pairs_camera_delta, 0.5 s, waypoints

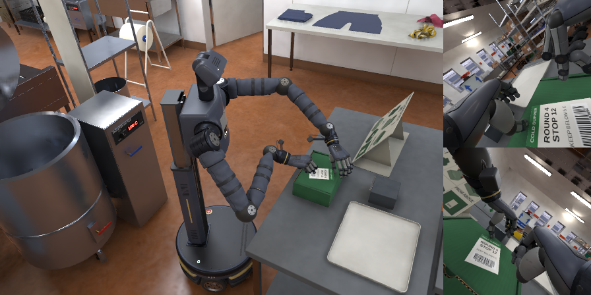R 430 114 1618, 63 70 34, 72 -35 -60, 0, tips 23 45 82, 17 48 125, 6 44 75, -10 40 66, -22 39 61. L 551 122 1630, 17 95 25, -18 -22 96, 50, tips 15 -14 124, 21 -79 125, 4 -79 125, -12 -80 122, -27 -82 109. Base. Camera 2104, -8 -77 -63

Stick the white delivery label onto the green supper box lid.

R: position x=+2 y=+33 z=+26 rotation rx=-1.7 ry=+3.3 rz=-3.8 thumb thumb_x=-1 thumb_y=+0 thumb_z=-2 index index_x=+0 index_y=+0 index_z=+0 middle middle_x=+0 middle_y=+0 middle_z=-1 ring ring_x=+0 ring_y=+0 ring_z=+0 little little_x=+0 little_y=+0 little_z=-1 | L: position x=+0 y=+2 z=+1 grip=+1 thumb thumb_x=+0 thumb_y=+0 thumb_z=+1 index index_x=+0 index_y=-1 index_z=+0 middle middle_x=+0 middle_y=+0 middle_z=+0 ring ring_x=+0 ring_y=+0 ring_z=+0 little little_x=+0 little_y=+0 little_z=+0 | base forward=+0 left=+0 turn_left=+0.0
